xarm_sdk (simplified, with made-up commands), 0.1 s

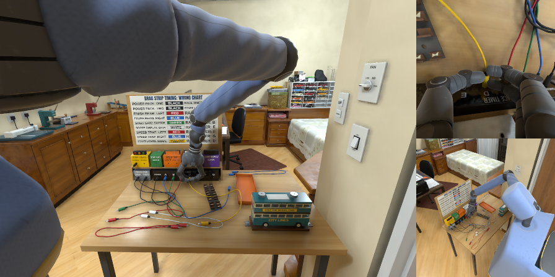R 788 -353 23, 9 20 -98, 3 98 21, 2, tips 0 -13 159, 15 10 161, -15 13 161. Base. Camera -122 -425 556, 95 -4 -31, -5 -100 -2
arm.set_servo_cartesian([788.5, -353.1, 23.1, 168.1, 4.7, 177.4])
arm.set_gripper_position(11)
arm.move_thumb(0.0, -12.9, 159.4)
arm.move_index(15.2, 9.6, 160.5)
arm.move_middle(-15.2, 13.5, 161.3)
base.move(0.0, 0.0, 0.0)

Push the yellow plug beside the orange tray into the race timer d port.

arm.set_servo_cartesian([797.7, -353.5, 25.7, 168.1, 4.9, 177.4])
arm.set_gripper_position(0)
arm.move_thumb(0.0, 2.7, 149.2)
arm.move_index(15.2, -2.2, 153.1)
arm.move_middle(-15.2, -1.2, 153.1)
base.move(0.1, 0.0, 0.0)
